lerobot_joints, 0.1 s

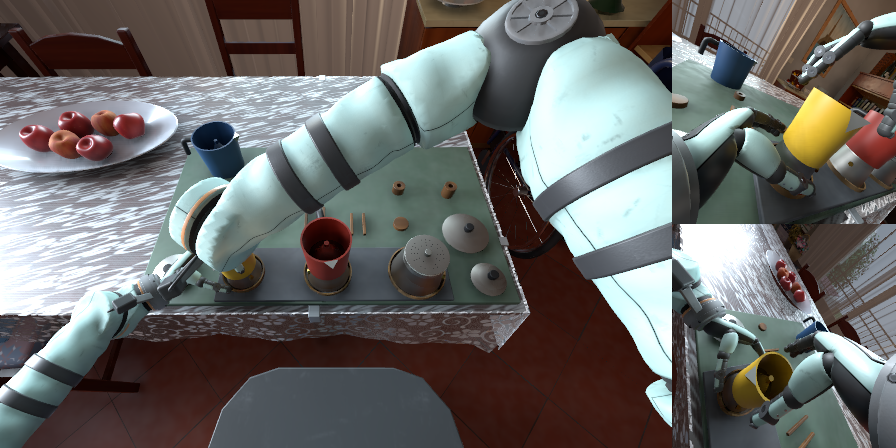R joints 114 12 -94 103 75 -71 114, 368 183 903, -1 1 -100, 80 60 0, 81, tips 12 -12 102, 18 90 104, 4 91 104. L joints -10 45 -11 112 135 -36 -1, 368 201 816, 1 -98 -21, -100 -1 1, 78, tips 13 6 104, 18 -85 105, 4 -85 105. Torso joints 213. Head 0 49. Camera 152 2 1320, 52 0 -85, 0 -100 0
{"right_j1.pos": 113.6, "right_j2.pos": 11.6, "right_j3.pos": -94.4, "right_j4.pos": 102.9, "right_j5.pos": 75.1, "right_j6.pos": -71.3, "right_j7.pos": 113.8, "right_grip.pos": 100, "right_thumb_x.pos": 12.4, "right_thumb_y.pos": -11.9, "right_thumb_z.pos": 102.4, "right_index_x.pos": 17.8, "right_index_y.pos": 89.5, "right_index_z.pos": 104.0, "right_middle_x.pos": 3.8, "right_middle_y.pos": 91.3, "right_middle_z.pos": 104.0, "left_j1.pos": -10.3, "left_j2.pos": 45.5, "left_j3.pos": -10.7, "left_j4.pos": 111.8, "left_j5.pos": 135.2, "left_j6.pos": -36.5, "left_j7.pos": -1.1, "left_grip.pos": 97, "left_thumb_x.pos": 12.5, "left_thumb_y.pos": 6.1, "left_thumb_z.pos": 104.2, "left_index_x.pos": 17.7, "left_index_y.pos": -84.9, "left_index_z.pos": 105.2, "left_middle_x.pos": 3.7, "left_middle_y.pos": -85.0, "left_middle_z.pos": 105.1, "t1.pos": 212.6, "pan.pos": 0.1, "tilt.pos": 49.1}

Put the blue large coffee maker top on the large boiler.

{"right_j1.pos": 112.8, "right_j2.pos": 18.0, "right_j3.pos": -91.7, "right_j4.pos": 109.2, "right_j5.pos": 72.7, "right_j6.pos": -70.3, "right_j7.pos": 118.5, "right_grip.pos": 100, "right_thumb_x.pos": 13.4, "right_thumb_y.pos": -25.7, "right_thumb_z.pos": 94.3, "right_index_x.pos": 17.8, "right_index_y.pos": 104.0, "right_index_z.pos": 95.4, "right_middle_x.pos": 3.8, "right_middle_y.pos": 104.8, "right_middle_z.pos": 95.9, "left_j1.pos": -12.0, "left_j2.pos": 49.4, "left_j3.pos": -5.5, "left_j4.pos": 112.2, "left_j5.pos": 139.5, "left_j6.pos": -40.4, "left_j7.pos": 0.5, "left_grip.pos": 100, "left_thumb_x.pos": 13.1, "left_thumb_y.pos": 22.7, "left_thumb_z.pos": 96.6, "left_index_x.pos": 17.7, "left_index_y.pos": -101.5, "left_index_z.pos": 96.6, "left_middle_x.pos": 3.7, "left_middle_y.pos": -100.2, "left_middle_z.pos": 99.0, "t1.pos": 212.7, "pan.pos": 0.1, "tilt.pos": 49.1}
